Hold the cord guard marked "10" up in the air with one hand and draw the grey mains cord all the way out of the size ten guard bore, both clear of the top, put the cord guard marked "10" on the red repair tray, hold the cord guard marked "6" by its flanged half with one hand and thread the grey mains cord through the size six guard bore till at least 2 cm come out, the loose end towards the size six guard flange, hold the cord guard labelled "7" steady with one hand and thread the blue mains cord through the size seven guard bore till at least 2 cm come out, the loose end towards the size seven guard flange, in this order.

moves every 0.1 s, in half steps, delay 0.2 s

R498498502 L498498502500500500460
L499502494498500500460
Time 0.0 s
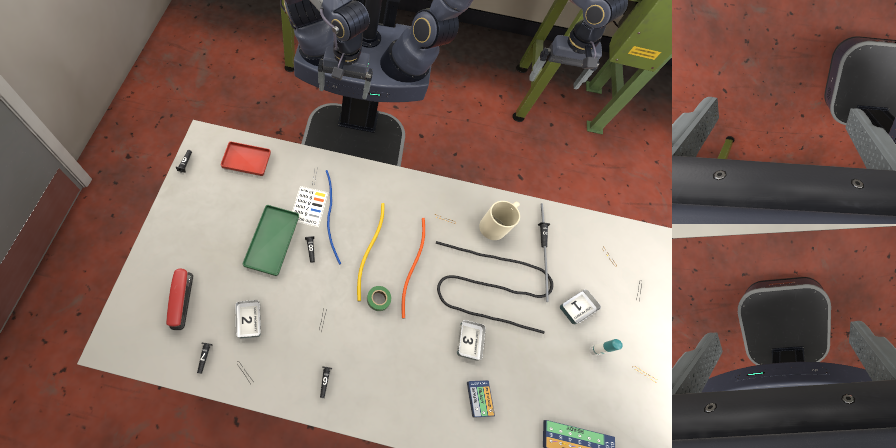C565 R517739459500600500402500519110e466663515 L661727463500600500402500519110e613658524

L499508480496500501460
L501518459494500501500
L501530434490500500460
L501538416486500501467
L503544405484498502500
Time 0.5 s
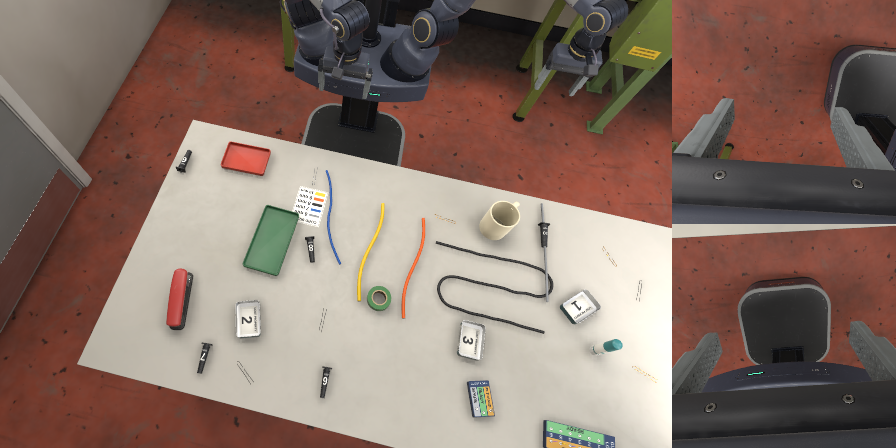C565 R517739459500600500402500519110e466663515 L661731453499600496402500519069e617660519

L503546399484498502500
L503546397482500502500
L503546395482500502500
L503546395482500502500
L503546395482498502500
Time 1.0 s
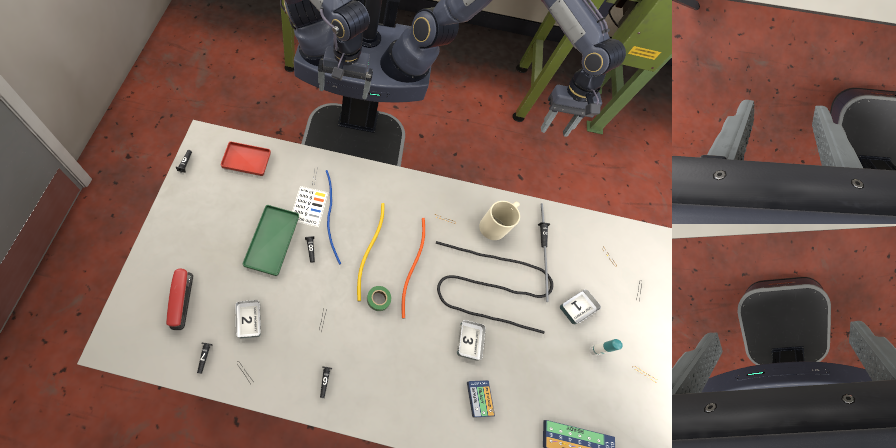C565 R517739458500600500402500519110e466663515 L662743429497599483402500518050e623665506

L503544397482498502500
L503544397482500502500
L503544397482500502500
L504544401482498502500
R498500502 L502538409484498502500
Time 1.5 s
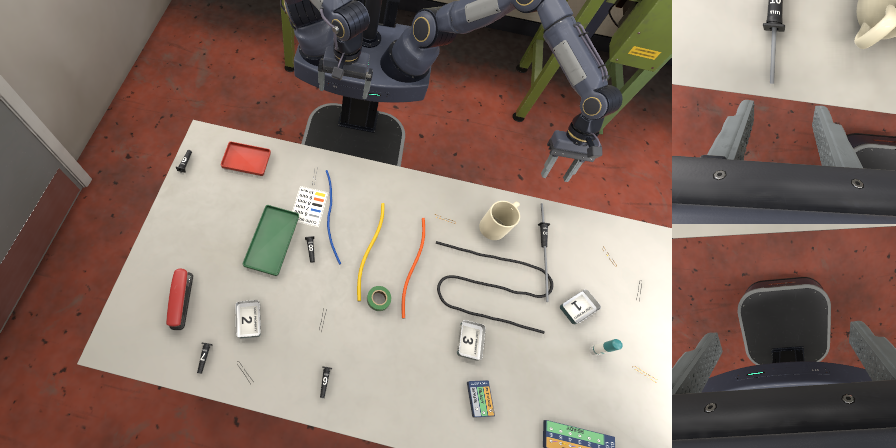C565 R517739459500600500402500519110e466663515 L663755400494595469402500518050e630676488

L502528430488500501500
L501518452492500500500
L500508475494500501500
L498500492496500501500
L500498500
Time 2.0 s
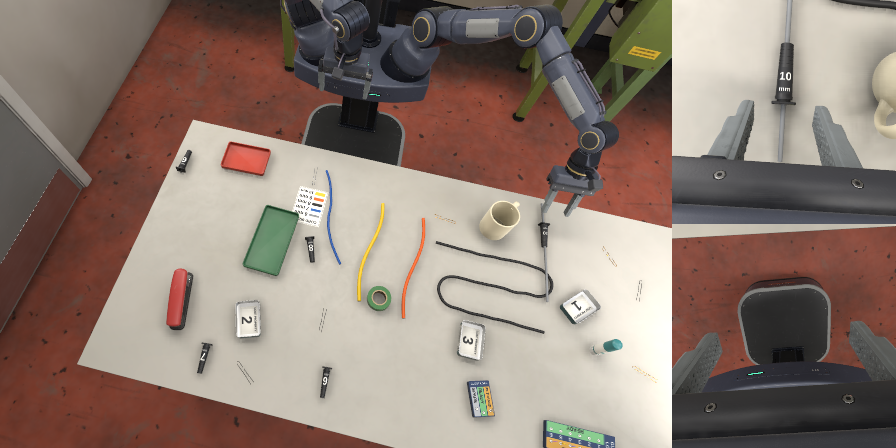C565 R518739458500600500402500519110e466663515 L663764381493591459401500517050e634691474

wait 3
L498496502
L497494505
hold
hold
L498498502
